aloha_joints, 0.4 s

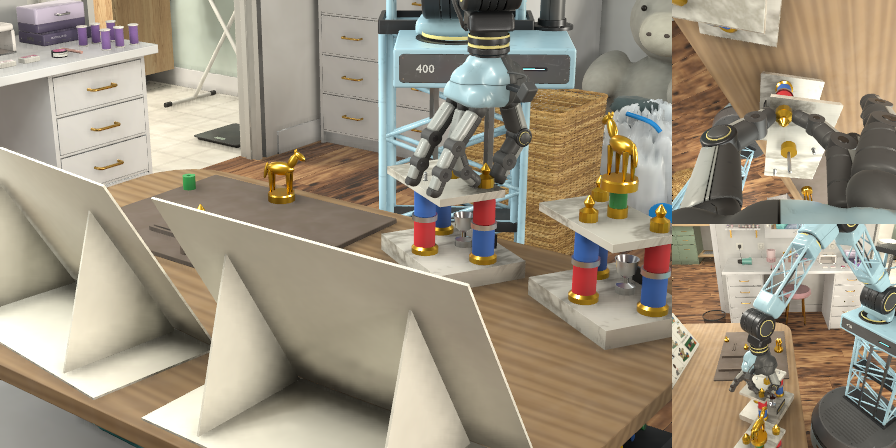R joints 3 36 9 97 -7 48 67, 754 49 169, 0 0 -100, 54 -84 0, 19, tips 0 -23 176, 30 105 171, 0 20 178, -30 105 171. Torso joints 505. Camera 2351 1 659, -94 -10 -34, -10 99 -2
[0.048, 0.628, 0.161, 1.691, -0.121, 0.832, 1.165, 0.13, 0.000, -0.023, 0.176, 0.030, 0.105, 0.171, 0.000, 0.020, 0.178, -0.030, 0.105, 0.171, 0.505]

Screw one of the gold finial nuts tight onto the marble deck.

[-0.009, 0.622, 0.081, 1.689, -0.060, 0.831, 1.506, 0.13, 0.000, -0.023, 0.176, 0.030, 0.106, 0.171, 0.000, 0.020, 0.178, -0.030, 0.107, 0.170, 0.506]
